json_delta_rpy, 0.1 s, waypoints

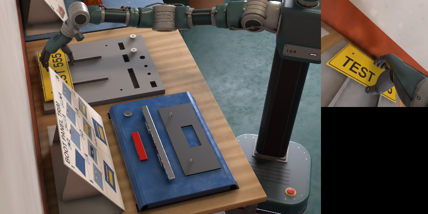R 264 -854 82, -1 4 -100, 51 -86 -4, 75, tips 15 2 125, 21 92 126, 4 92 125, -12 92 122, -27 91 108. Base. Camera 1623 -112 1271, -71 -18 -68, -26 97 1

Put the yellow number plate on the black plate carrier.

{"arm": {"position": {"x": 0.3, "y": -1.0, "z": -10.8}, "thumb": {"thumb_x": 0.1, "thumb_y": -0.2, "thumb_z": 0.1}, "index": {"index_x": 0.0, "index_y": 0.3, "index_z": 0.0}, "middle": {"middle_x": 0.0, "middle_y": -0.2, "middle_z": 0.0}, "ring": {"ring_x": 0.0, "ring_y": 0.3, "ring_z": 0.1}, "little": {"little_x": -0.6, "little_y": 2.6, "little_z": -1.1}}, "base": {"forward": -0.1, "left": 0.1, "turn_left": 0.0}}
